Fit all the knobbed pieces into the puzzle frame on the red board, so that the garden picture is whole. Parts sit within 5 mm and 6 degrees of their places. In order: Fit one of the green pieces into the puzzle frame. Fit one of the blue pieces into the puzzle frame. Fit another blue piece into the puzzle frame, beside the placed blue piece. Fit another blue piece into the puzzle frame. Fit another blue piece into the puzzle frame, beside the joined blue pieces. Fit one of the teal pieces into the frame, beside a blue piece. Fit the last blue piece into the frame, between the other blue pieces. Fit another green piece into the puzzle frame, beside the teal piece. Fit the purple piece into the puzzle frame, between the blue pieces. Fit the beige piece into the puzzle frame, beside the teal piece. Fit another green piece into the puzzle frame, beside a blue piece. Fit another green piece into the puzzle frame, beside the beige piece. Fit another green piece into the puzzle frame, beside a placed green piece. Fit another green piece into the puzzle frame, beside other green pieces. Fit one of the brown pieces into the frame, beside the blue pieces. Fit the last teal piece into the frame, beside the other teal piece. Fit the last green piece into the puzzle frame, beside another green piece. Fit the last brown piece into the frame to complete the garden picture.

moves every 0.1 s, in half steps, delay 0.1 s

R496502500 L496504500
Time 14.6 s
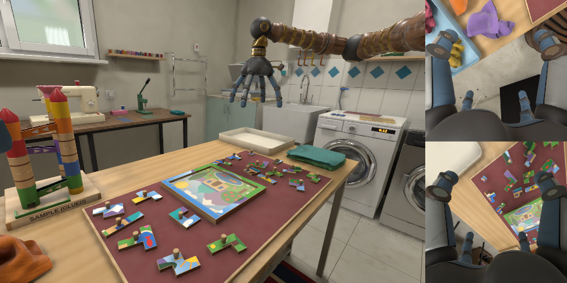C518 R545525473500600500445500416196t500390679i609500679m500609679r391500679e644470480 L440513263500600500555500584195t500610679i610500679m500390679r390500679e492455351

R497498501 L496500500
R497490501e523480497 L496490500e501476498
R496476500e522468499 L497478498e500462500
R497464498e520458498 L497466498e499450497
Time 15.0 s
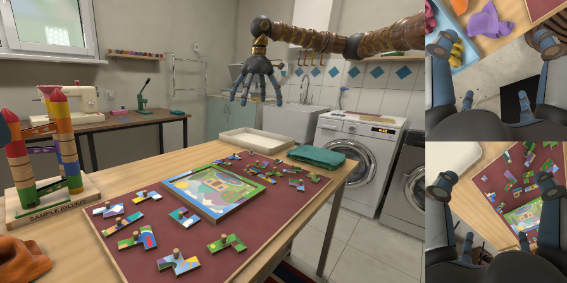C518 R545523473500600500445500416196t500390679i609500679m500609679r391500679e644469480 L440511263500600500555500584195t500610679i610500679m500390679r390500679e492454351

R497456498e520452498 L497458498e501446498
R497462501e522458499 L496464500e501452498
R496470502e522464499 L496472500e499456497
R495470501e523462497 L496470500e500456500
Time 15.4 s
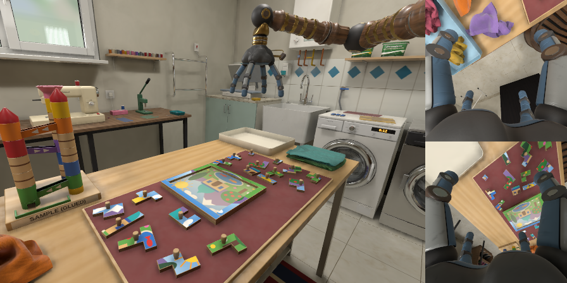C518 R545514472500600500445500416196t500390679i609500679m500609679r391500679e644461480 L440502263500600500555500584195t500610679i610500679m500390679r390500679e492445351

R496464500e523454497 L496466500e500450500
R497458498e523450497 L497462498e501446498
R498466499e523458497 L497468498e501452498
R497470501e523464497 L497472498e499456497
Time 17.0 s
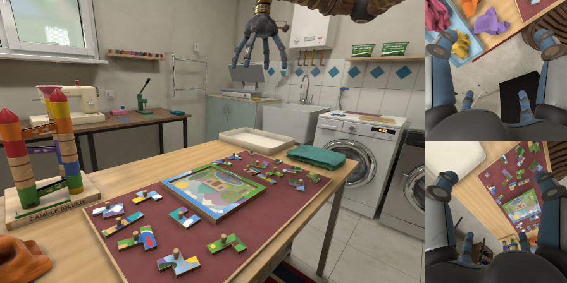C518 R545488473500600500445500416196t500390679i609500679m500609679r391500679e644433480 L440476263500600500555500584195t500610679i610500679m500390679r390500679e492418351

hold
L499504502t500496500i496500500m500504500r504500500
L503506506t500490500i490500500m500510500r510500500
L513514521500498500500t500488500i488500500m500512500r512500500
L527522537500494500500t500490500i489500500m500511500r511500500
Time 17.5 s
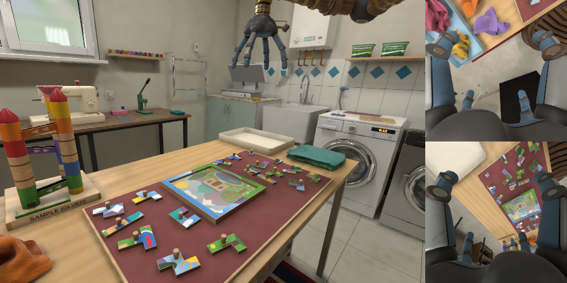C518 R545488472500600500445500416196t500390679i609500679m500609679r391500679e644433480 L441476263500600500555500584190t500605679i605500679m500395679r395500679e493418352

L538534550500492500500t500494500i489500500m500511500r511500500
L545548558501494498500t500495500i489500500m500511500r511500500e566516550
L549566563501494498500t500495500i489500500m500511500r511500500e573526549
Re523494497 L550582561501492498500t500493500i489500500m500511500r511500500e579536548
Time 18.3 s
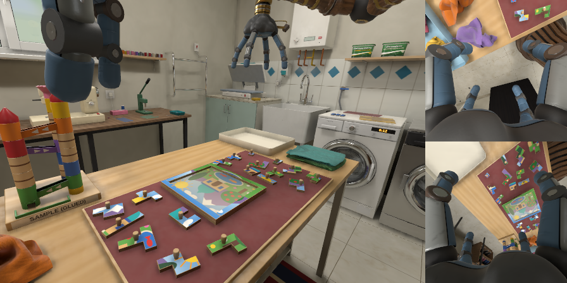C518 R545488473500600500445500416196t500390679i609500679m500609679r391500679e644433480 L463507290500600500544500590138t500583679i575500679m500425679r425500679e528439373

L550632561502492501500t500491500i488500500m500512500r512500500e600552523
L550632561500494500500t500491500i488500500m500512500r512500500e601548517
L550628561500494500500t500491500i488500500m500512500r512500500e600542511
L549620563501492498500t500489500i488500500m500512500r512500500
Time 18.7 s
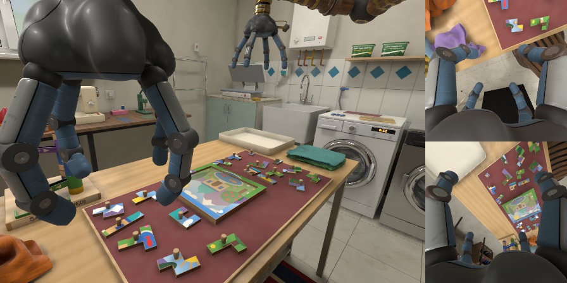C518 R545488473500600500445500416196t500390679i609500679m500609679r391500679e644433480 L473532302500600499540501592116t500573679i562500679m500438679r438500679e544449376

L551608564503492499500t500488500i487500500m500512500r513500500
L551596564502494501500t500488500i487500500m500513500r513500500
L552578562500492500500t500487500i487500500m500513500r513500500
L551562564500492500500t500487500i487500500m500513500r513500500
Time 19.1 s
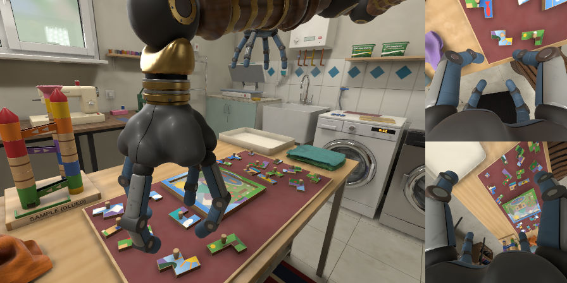C518 R545488473500600500445500416196t500390679i609500679m500609679r391500679e644433480 L485556316500600500534500594087t500559679i547500679m500452679r453500679e562456376

L551544564502494501500t500487500i487500500m500513500r513500500
L551532564503494499500t500487500i487500500m500513500r513500500
L550522561501492498500t500487499i487500499m500513499r513500499
L548516558500492500500t500487499i492500499m500508499r507500499e577456498
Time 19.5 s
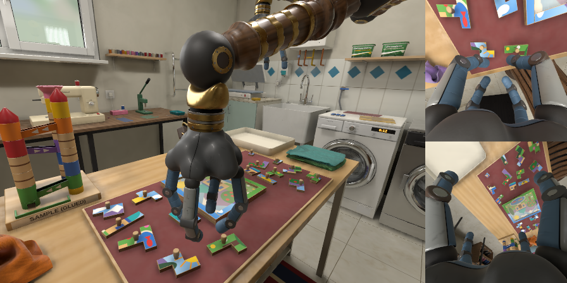C518 R545488473500600500445500416196t500390679i609500679m500609679r391500679e643433480 L497567331500600500529500596055t500542679i532500680m500468680r468500680e577454376

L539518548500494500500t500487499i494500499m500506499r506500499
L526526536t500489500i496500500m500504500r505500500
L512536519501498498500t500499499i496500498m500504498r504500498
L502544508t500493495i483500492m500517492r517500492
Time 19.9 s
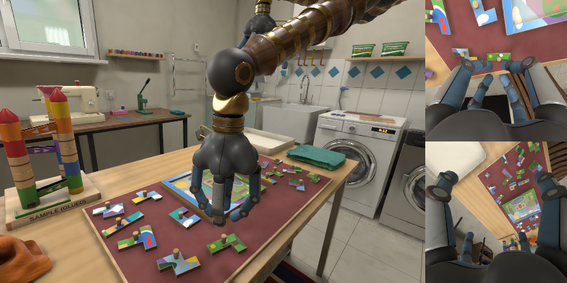C518 R545488473500600500445500416196t500390679i609500679m500609679r391500679e643433480 L507571341499600500524501597029t500526678i523500679m500477679r477500679e586449376

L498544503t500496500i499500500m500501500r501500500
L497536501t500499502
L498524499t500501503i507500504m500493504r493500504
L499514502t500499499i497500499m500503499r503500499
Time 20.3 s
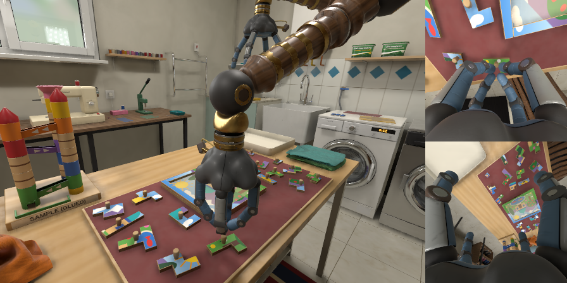C518 R545488473500600500445500416196t500390679i609500679m500609679r391500679e643433480 L507579342500600500523500597020t500522678i517500677m500483677r483500677e586455375

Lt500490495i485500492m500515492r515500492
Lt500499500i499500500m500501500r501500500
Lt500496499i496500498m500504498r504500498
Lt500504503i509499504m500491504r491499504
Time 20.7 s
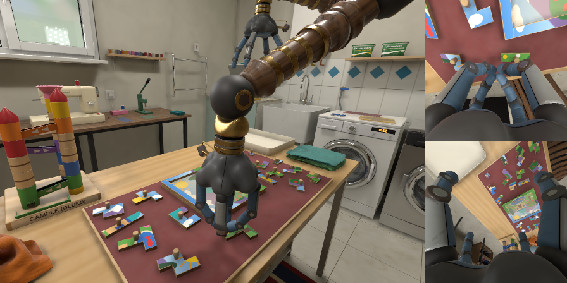C518 R545488473500600500445500416196t500390679i609500679m500609679r391500679e643433480 L508580342500600500524500597009t500517676i512501674m500488675r488501675e586456375

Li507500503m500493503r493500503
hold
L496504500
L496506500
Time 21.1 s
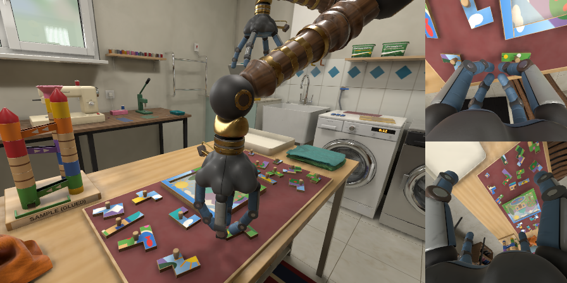C518 R545488473500600500445500416196t500390679i609500679m500609679r391500679e643433480 L507580342500600500524500597021t500520678i520500678m500480678r480500678e585456375

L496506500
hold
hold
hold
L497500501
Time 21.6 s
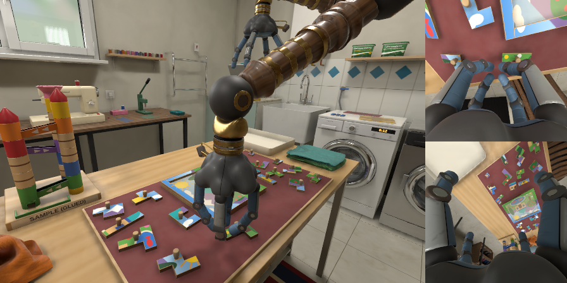C518 R545488473500600500445500416196t500390679i609500679m500609679r391500679e643433480 L507581342500600500524500597022t500521679i520500678m500480679r480500679e585456375

L497496501
L500494504
L509494517
L520494530
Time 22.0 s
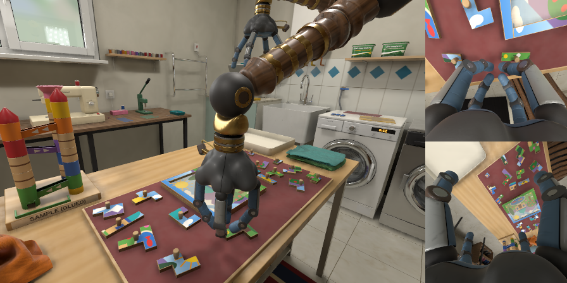C518 R545488473500600500445500416196t500390679i609500679m500609679r391500679e643433480 L508579343500600500523500597022t500521679i520500678m500480679r480500679e586455375

L532504544
L537518552
L526530538
L510534519
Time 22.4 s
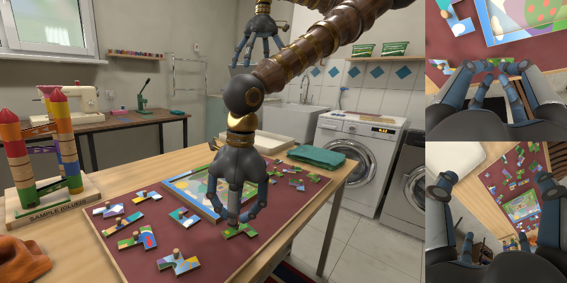C518 R545488473500600500445500416196t500390679i609500679m500609679r391500679e643433480 L515581353500600500524500597022t500521679i520500678m500480679r480500679e593451374

L501534505
L499530502
L497520498
L497512501
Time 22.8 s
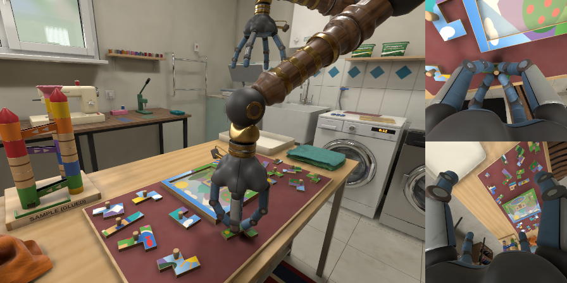C518 R545488472500600500445500416196t500390679i609500679m500609679r391500679e643433480 L516587353500600500524500597022t500521679i520500678m500480679r480500679e592455373

hold
hold
hold
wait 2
Le543510486
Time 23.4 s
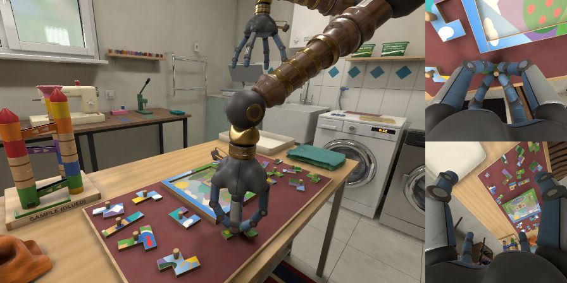C518 R545488473500600500445500416196t500390679i609500679m500609679r391500679e643433480 L516587354500600500524500597022t500521679i520500678m500480679r480500679e592455373

Le557524478
Le556528475
Lt500495500i496500500m500504500r504500500e549518480
L499504502
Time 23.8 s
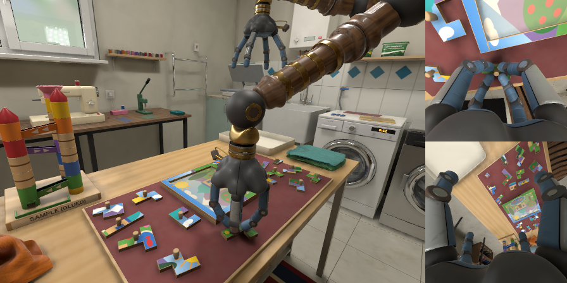C518 R545488473500600500445500416196t500390679i609500679m500609679r391500679e643433480 L516587354500600500524500597022t500521679i520500678m500480679r480500679e597461370

Lt500495500i495500500m500505500r505500500
L499504502t500495500i495500500m500505500r505500500
Lt500495500i495500500m500505500r505500500
Lt500497500i495500500m500503500r505500500
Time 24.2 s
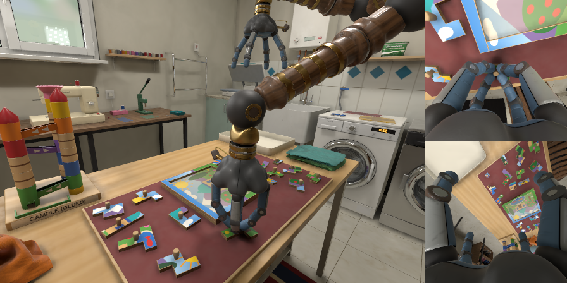C518 R545488473500600500445500416196t500390679i609500679m500609679r391500679e643433480 L516587354500600500524500597010t500514679i515500679m500484679r485500679e599462369

Lt500498498i496500497m500504497r504500497
L497500501t500494496i491500494m500510494r509500494
L497490501t500490494i486500491m500515491r514500491
L497474501t500490494i485500491m500515491r515500491
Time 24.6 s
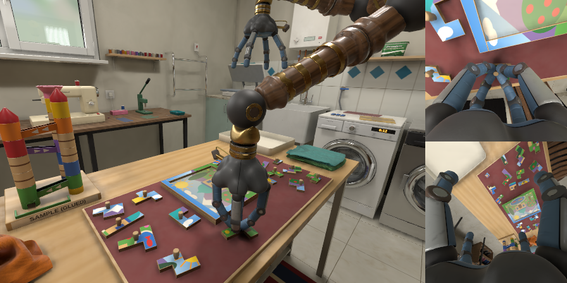C518 R545488473500600500445500416196t500390679i609500679m500609679r391500679e643433480 L516587354500600500524500597009t500513679i514500679m500485679r486500679e599462370

L498462503500504500500i486500492r514500492
L499456506500510500500
L502462513498524499500m500514492
L505474524500544500500
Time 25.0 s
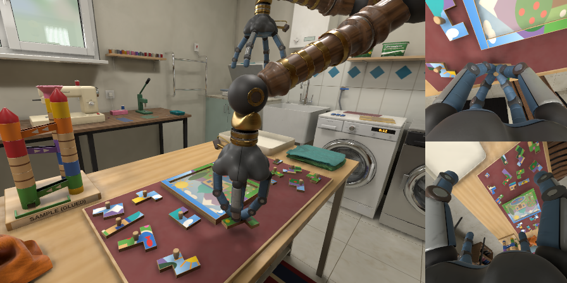C518 R545488473500600500445500416196t500390679i609500679m500609679r391500679e643433480 L517578355500600500527500596007t500513678i514500678m500486678r487500678e601457370

L509490533500562500500e564514470
L508498537500572500500e569540457
L511504541500578500500e564546454
L512504544500584500500e557538457
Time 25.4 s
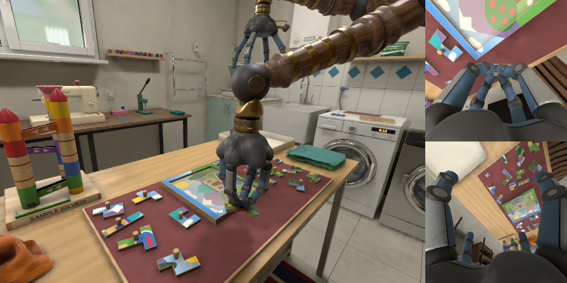C518 R545488473500600500445500416196t500390679i609500679m500609679r391500679e643433480 L519574362499600500571501570007t500513678i514500678m500486678r487500678e612465363

L511504548501588498500
L511504548501588498500
L512504546501588498500
L512504546500590500500
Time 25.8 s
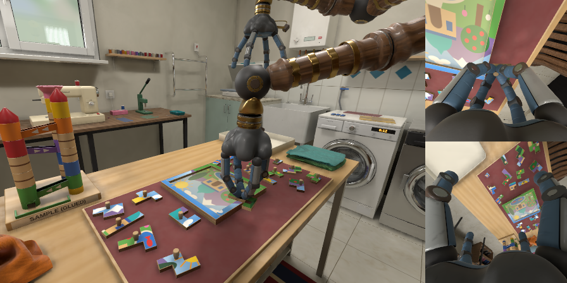C518 R545488473500600500445500416196t500390679i609500679m500609679r391500679e643433480 L522574371500600500598500519007t500513678i514500678m500486678r487500678e616473358

L512504546500590500500
L514504547501588498500
L513504549501588498500e526530464
L511504548503590499500e523528465
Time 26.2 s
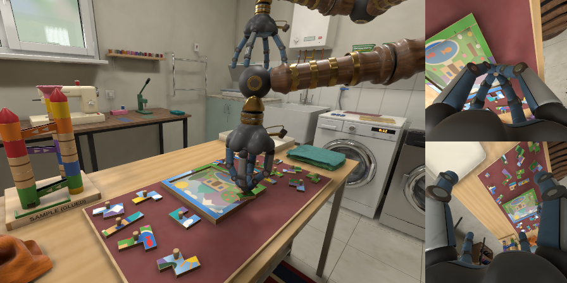C518 R545488473500600500445500416196t500390679i609500679m500609679r391500679e643433480 L526574382500600499587500451007t500513678i514500678m500486678r487500678e618483351

L511504548503590499500e520530465
L512504546501588498500
L511506541500582500500
L508510535502566501500
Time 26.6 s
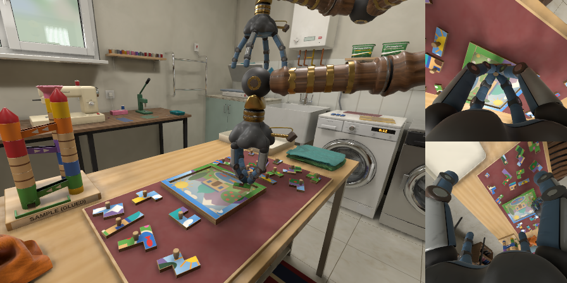C518 R545488473500600500445500416196t500390679i609500679m500609679r391500679e643433480 L529575392500600499536500407007t500513678i514500678m500486678r487500678e616491346

L506516526501546498500
L501524514501526498500e514508483
L497528505
L497526501
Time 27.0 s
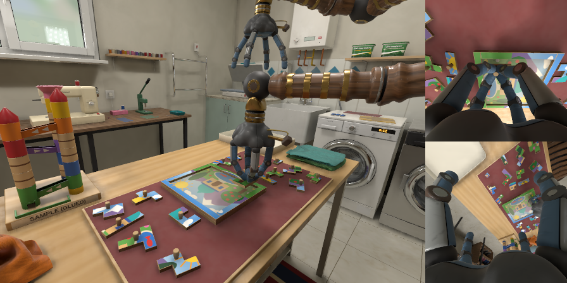C518 R545488473500600500445500416196t500390679i609500679m500609679r391500679e643433480 L531578398500600500498499400007t500513678i514500678m500486678r487500678e614496344

L497522501
L499514502
L497508501
hold
